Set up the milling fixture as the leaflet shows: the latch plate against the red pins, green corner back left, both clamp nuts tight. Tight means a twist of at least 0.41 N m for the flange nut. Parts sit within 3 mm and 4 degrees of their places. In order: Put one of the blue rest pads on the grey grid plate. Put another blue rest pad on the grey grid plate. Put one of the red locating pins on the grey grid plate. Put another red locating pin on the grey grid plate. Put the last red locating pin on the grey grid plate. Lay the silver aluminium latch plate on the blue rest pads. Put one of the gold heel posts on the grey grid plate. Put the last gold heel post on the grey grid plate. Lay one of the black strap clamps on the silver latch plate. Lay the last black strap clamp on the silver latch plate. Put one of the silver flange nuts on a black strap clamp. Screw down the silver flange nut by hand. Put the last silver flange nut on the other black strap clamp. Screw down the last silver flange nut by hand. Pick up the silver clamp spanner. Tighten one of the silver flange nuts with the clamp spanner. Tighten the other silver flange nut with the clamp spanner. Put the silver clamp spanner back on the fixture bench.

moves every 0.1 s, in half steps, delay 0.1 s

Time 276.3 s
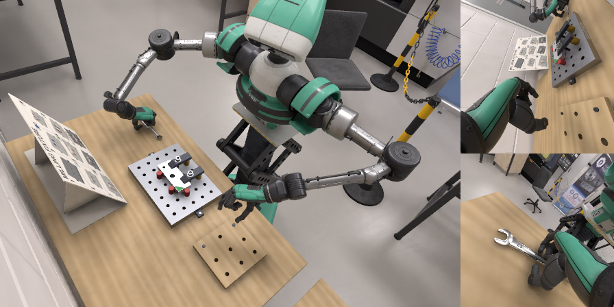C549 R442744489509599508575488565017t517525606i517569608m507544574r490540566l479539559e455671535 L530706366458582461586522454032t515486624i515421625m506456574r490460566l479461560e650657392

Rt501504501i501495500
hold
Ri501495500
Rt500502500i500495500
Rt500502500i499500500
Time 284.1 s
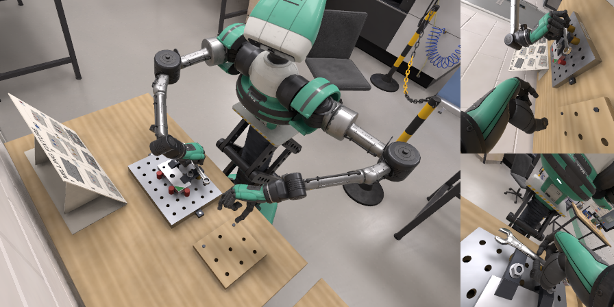C549 R497726428511599506580488558004t518534606i518561608m507545563r489543556l478542551e467664487 L530706365458582461586522454032t515486624i515421625m506456574r490460566l479461560e650657392

R501504503474504489500t500497500i500503500
R500504504471506487500t500496501i500504500
R500502504473506488500t500494501i499504500m500499504r500498503l501498502
R501500503478504490500t500496500m500498507r501497504l500499503
Rm500498507r500498507l501498506
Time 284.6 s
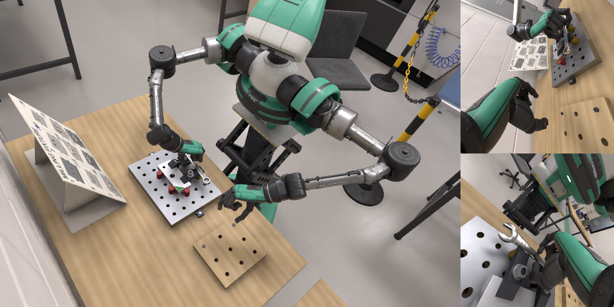C549 R497726428521596481582494557013t517528607i518566608m507545565r490542558l478541552e460668501 L530706366458582461586522454032t515486624i515421625m506456574r490460566l479461560e650657392

R500500500496500498500m500500506l500500504
Rm499500504r500500504l500500502
Rm499500503l500500502
Rr500500502
Rm500500501r500500502
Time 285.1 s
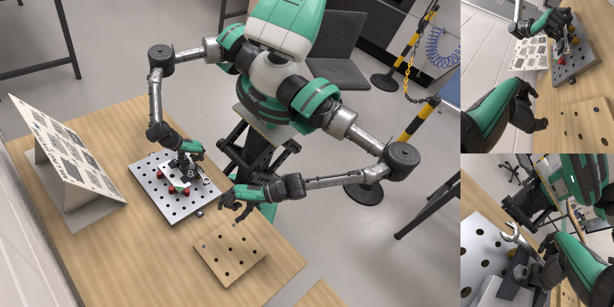C549 R497726428522595478582495557013t517527606i517567608m506543573r490540565l478540558e460668501 L530706366458582461586522454032t515486624i515421625m506456574r490460566l479461560e650657392

Rl501500501
hold
Rt500503500i500497500l501499501
R502500501501500498500t500505500i501495500
Ri501495500e501494498
Ri501495500
Rt500497500i500495500
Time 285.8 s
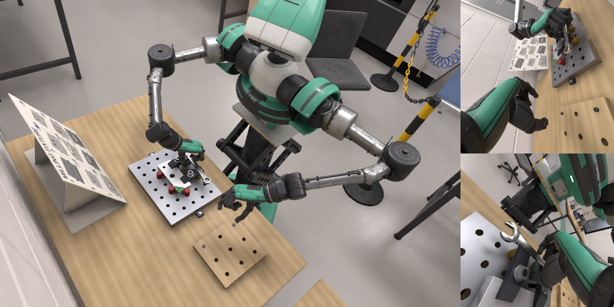C549 R498726428523595478582494557007t517531606i518563608m506543574r490540566l479539559e460668501 L530706366458582461586522454032t515486624i515421625m506456574r490460566l479461560e650657392

Ri500495500
Rt500500499i500498498
Rt501504498i501497497m500500498r500500497l500501498
Rt501507498i501496497m500500497l500500497
Rt500505498m500500497r500500497
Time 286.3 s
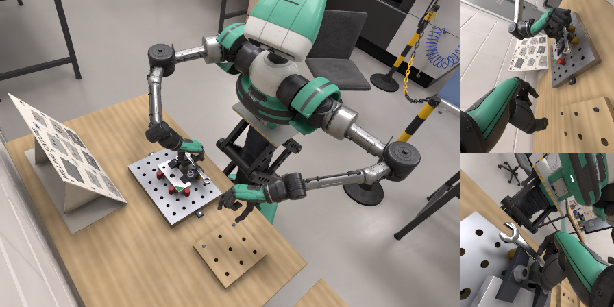C549 R498727428523595478582494557005t518531606i518559607m506543573r490540565l479539558e460668501 L530706366458582461586522454032t515486624i515421625m506456574r490460566l479461560e650657392

Rt500505498i501494498m500500497r500500497l501500498
Rt500505498i501493498m500500497r500500497l501501498
Rm500500497r500500497l501501498
Ri501493497m500500497r500500497l500500498
hold
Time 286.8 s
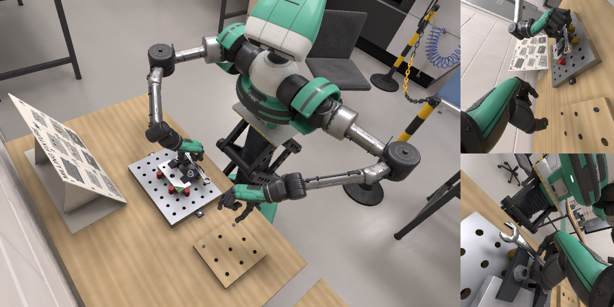C549 R498726428523595478582494557004t518533606i518559608m506543567r490540560l479540554e460668501 L530706366458582461586522454032t515486624i515421625m506456574r490460566l479461560e650657392

Rm500500497r500501497l500500498
hold
R500498500
R500486500m500501498r500501499l500501499
R501470498
R498458486
R498454471500504500500m500501499r499501499l500501499
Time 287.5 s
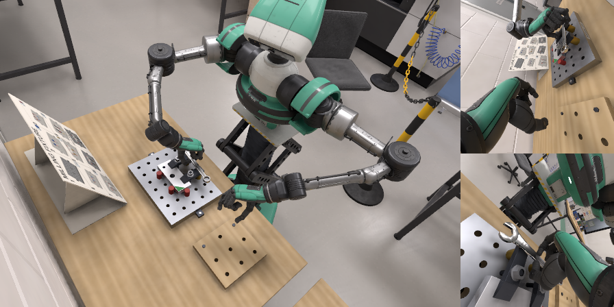C549 R498722427523595478582494557004t518533606i518559608m506544563r490541557l478541552e460666501 L530706366458582461586522454032t515486624i515421625m506456574r490460566l479461560e650657392

R498468460500518500500
R497484453500530500500e504490491
R495494447500536500500e506494483
R495496438500538500500e509498480
R494496431498540499500e512500473
